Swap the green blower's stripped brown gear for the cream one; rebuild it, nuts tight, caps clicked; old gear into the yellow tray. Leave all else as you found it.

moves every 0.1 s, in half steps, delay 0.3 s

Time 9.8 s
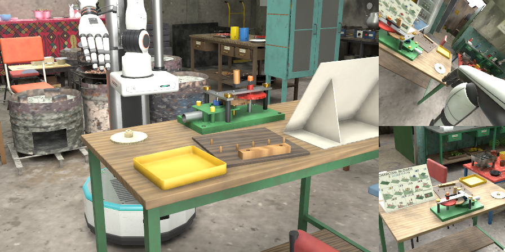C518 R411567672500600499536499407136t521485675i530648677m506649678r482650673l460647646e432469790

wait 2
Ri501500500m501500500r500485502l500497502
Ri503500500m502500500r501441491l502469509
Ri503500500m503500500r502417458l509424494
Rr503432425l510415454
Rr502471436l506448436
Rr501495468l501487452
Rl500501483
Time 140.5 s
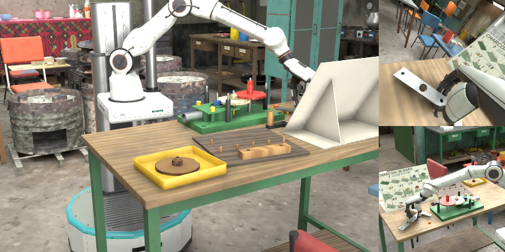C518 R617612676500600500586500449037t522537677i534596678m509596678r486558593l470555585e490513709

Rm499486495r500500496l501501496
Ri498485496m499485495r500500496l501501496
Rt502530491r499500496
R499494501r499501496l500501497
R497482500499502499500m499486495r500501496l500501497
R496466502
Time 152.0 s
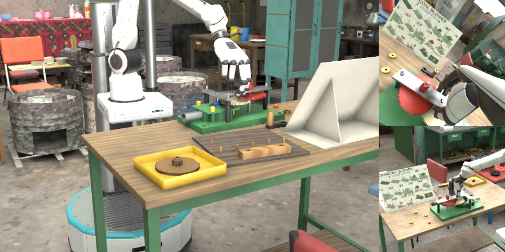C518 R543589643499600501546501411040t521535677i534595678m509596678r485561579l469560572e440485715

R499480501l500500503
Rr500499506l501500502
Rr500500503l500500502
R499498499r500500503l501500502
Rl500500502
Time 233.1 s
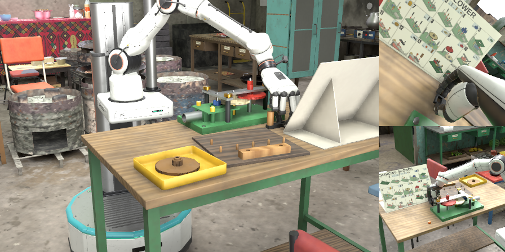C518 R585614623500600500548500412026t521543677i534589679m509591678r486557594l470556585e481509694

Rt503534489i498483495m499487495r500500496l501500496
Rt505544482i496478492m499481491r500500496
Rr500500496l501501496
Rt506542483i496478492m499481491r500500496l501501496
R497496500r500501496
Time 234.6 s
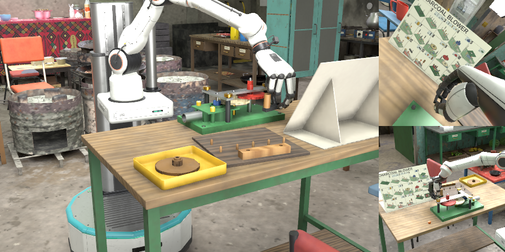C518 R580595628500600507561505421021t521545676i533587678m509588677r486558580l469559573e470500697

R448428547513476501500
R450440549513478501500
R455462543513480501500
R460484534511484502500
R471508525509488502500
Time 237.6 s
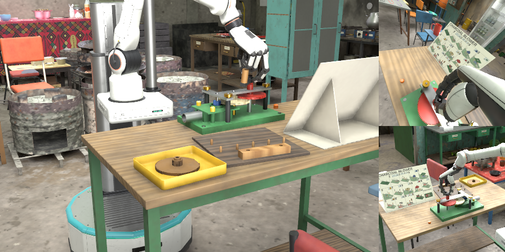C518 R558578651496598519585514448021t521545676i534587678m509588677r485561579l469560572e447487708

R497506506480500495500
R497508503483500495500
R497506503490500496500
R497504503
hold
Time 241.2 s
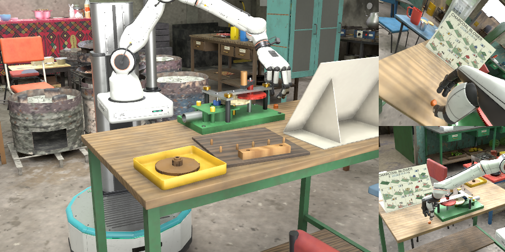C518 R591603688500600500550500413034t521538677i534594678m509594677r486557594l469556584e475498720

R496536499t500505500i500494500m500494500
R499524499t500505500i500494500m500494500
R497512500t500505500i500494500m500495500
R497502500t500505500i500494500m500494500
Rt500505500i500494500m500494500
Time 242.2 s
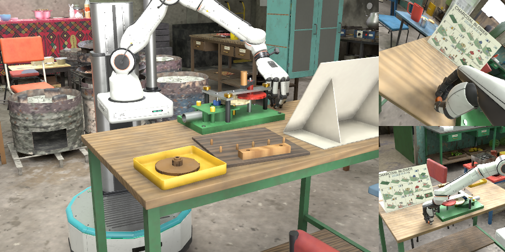C518 R590614687500600500549500413012t521547678i534580679m509581679r486557594l469556584e478501719

Ri498490497m500491496r500500496l501501496
Ri498490497r500500496
R497492500r500501496l500501497
R497478500r500501496l500501497
R490458499
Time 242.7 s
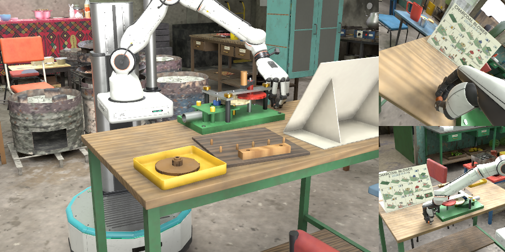C518 R590614687500600500549500413008t521551676i534580678m509582678r486557587l470557578e479501720

R480440498r499501496l500501497
R467428494
R453422486500500500500
R444420478t502519494r500502499l500501499
R439420471
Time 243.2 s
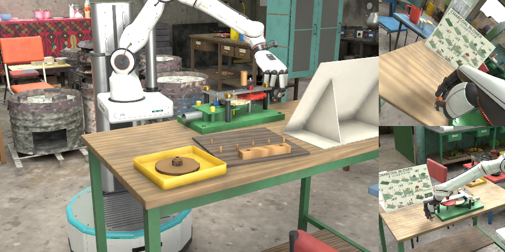C518 R587605687500600500549500413009t521551676i534580678m509582678r486558581l469559574e474498720

R439424463
R441428454r499502499
R445434444
R451438436
R455440428
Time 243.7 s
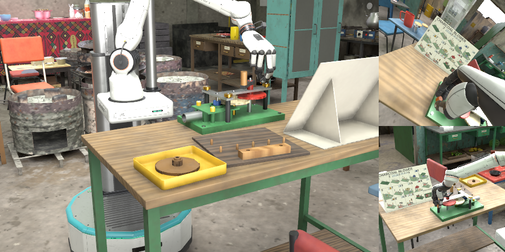C518 R572584679501600500549499413009t521551676i534580678m509582678r486560580l469560572e455489719

R461446424
R470456426
R476468434
R482488451
R490514472
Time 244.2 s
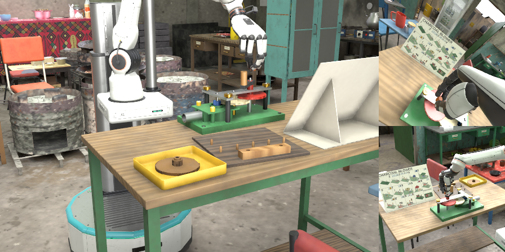C518 R561568661501600500549500413009t521551676i534580678m509582678r485561579l469560572e443485718

R495532487
R497536497
R497526500
hold
R497500500
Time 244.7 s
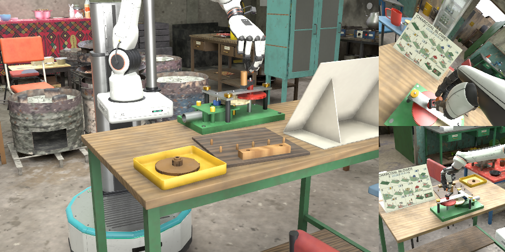C518 R558570652500600500549500413009t521551676i534580678m509582678r485561579l469560572e443485716

R497498500
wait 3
R496500502t503520494i498489496m499490496
R496504502
R496506502
R499508501
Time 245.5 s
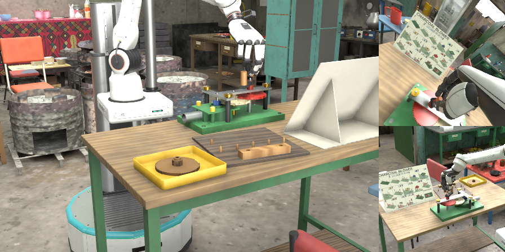C518 R558573652500600500549500413009t521551676i534580678m509582678r485561579l469560572e443486716

R499510501
R497510500
R497510500
R497510500
R497510500
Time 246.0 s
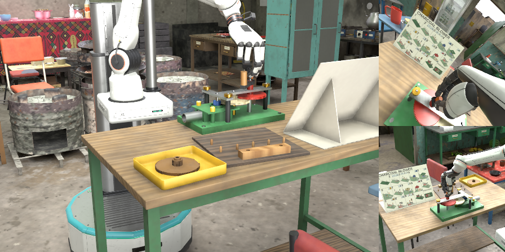C518 R557575652500600500549500413008t522551676i534579678m509582678r485561579l469560572e444486716

R497512500
R497516500501500501500
R497518500
R497522500
R497526500
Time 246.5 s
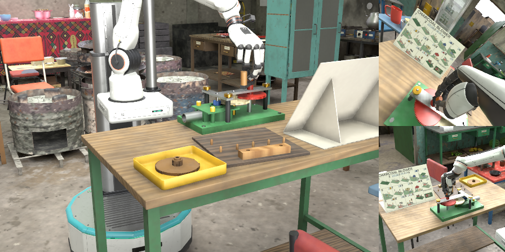C518 R557577652501600499549499413008t522551677i534579678m509581678r485561579l469560572e444486716

R497498500t502521493i497491497
R497498500501500501500
hold
hold
hold
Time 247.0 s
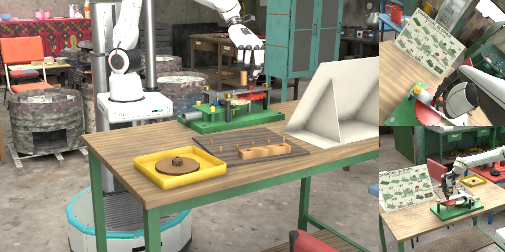C518 R557577652500600500549500413008t521550677i534579678m509581678r485561579l469560572e444486716

hold
R497496500
R497490500
hold
hold
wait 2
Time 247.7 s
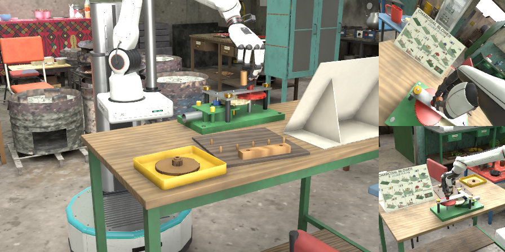C518 R558577652500600500549500413008t521550677i533579678m508581678r485561579l469560572e444486716

hold
Rt501511497i499495498m500495498
R497494500t500501500i500499500m500499500
Rt500499500i500501500m500501500
R497492500t500499500i500502500m500502500
R497492500t500499499i499502499m500502499
R497492500t500498499i500502499m500503499
R497480500t500493500i500510500m500508500r500498505l501497503
R496460502t500497500i500505500m500503500l500498504
R494442503t500494500i500508500m500506500r500497509l501497508
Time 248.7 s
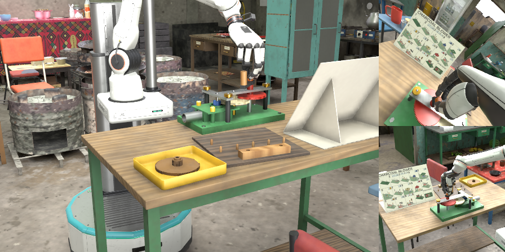C518 R558576652500600500549500413013t521548677i534582678m509584678r485561579l469560572e444486716

R493432507t500491500i500510500m500509500r500499506l501499505
R487434523t500485500i500515500m500515500r500500505
R476442541t500483500i500516500m500517500r500500503l501500502
R468452552t500483500i500516500m500517500r500500503l500500502
R466458555t500483500i500517500m500517500r500500503l500500502
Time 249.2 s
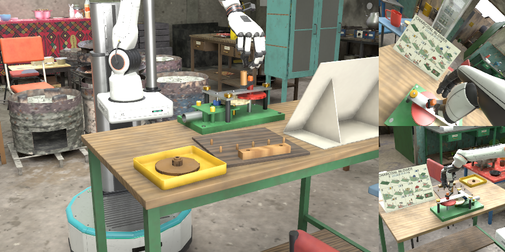C518 R557564652500600500549500413032t521539677i534593678m509593678r486558588l469556580e441485717

R472470545t500483500i500517500m500517500r500499502l500500502
R480480531t500482500i500517500m500517500r500499502l501500502
R489492515t500482500i500517500m500517500
Rt500483500i500516500m500516500l501499501
Rt501484499i500511501m500516500
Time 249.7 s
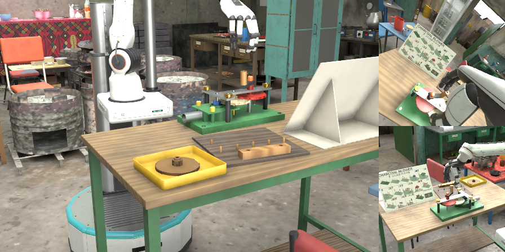C518 R550551665501600499549499413087t521512677i534621678m509621678r486558593l469556583e430484722

R497500500i500506500m500511500
Ri500506499
hold
hold
hold
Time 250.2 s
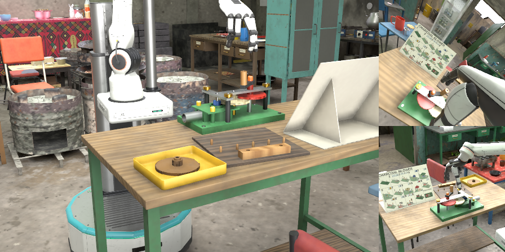C518 R549551667500600500549500413136t522486676i534644678m509647678r486557594l470555584e429484722

hold
hold
hold
hold
hold
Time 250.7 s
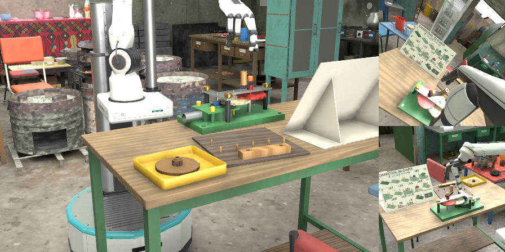C518 R549551667500600500549500413136t522484675i534648677m509649678r486557594l470555584e429484722

hold
hold
hold
hold
hold
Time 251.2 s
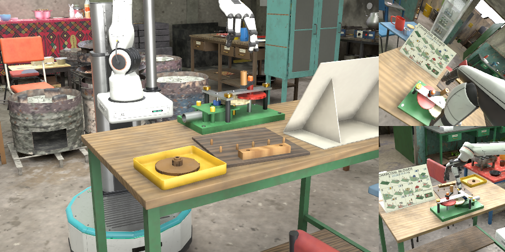C518 R549551667500600500549500413136t522484675i534648677m509649678r486557594l470555584e429484722

done
